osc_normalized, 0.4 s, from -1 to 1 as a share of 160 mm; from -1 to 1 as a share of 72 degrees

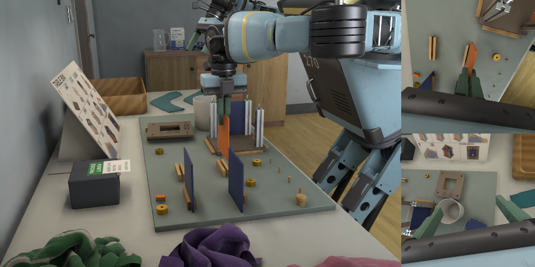R 447 -303 291, 54 17 -83, 30 -96 0, 110. L 470 187 161, 0 0 -100, -100 0 0, 3. Base. Camera 705 1114 449, -17 -93 -32, -98 19 -2

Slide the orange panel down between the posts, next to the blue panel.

[0.000, 0.000, 0.000, 0.000, 0.000, 0.000, -1.00, -0.197, -0.239, 0.553, 0.000, 0.000, 0.000, 0.99, 0.000, 0.000, 0.000]
